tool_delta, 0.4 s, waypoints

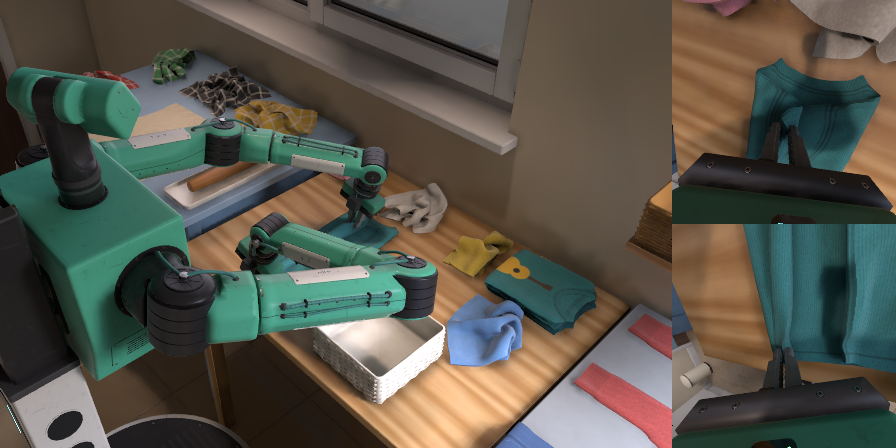R -208 1085 1153, -32 91 27, 68 42 -61, 4. L 47 1076 1367, -21 96 18, 71 28 -64, 13. Base. Camera 1114, 0 62 78, 100 0 0

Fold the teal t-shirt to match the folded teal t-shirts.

R500499500500500500502 L496484500475500500527 B500500500
